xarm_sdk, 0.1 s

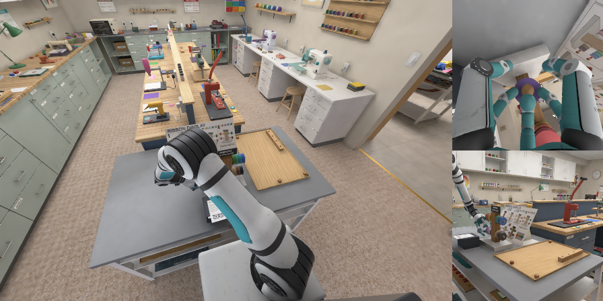R 558 133 90, 22 -74 -64, 34 -56 76, 51, tips 0 -53 147, 50 -17 147, 16 21 147, 13 -17 94, -25 -8 147. Base. Camera 20 166 843, 67 -20 -71, -28 -96 0
arm.set_servo_cartesian([557.8, 133.2, 90.1, 130.1, 7.3, 22.9])
arm.set_gripper_position(275)
arm.move_thumb(0.0, -53.0, 146.9)
arm.move_index(50.3, -16.6, 146.6)
arm.move_middle(15.9, 21.4, 146.8)
arm.move_ring(12.5, -17.0, 93.6)
arm.move_little(-24.9, -8.4, 147.2)
base.move(0.0, 0.0, 0.0)

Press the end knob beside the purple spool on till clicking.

arm.set_servo_cartesian([557.6, 131.6, 89.9, 130.1, 7.3, 22.9])
arm.set_gripper_position(274)
arm.move_thumb(0.0, -53.4, 147.1)
arm.move_index(50.6, -16.6, 146.6)
arm.move_middle(16.0, 21.3, 147.2)
arm.move_ring(12.6, -17.0, 93.3)
arm.move_little(-24.7, -8.2, 147.2)
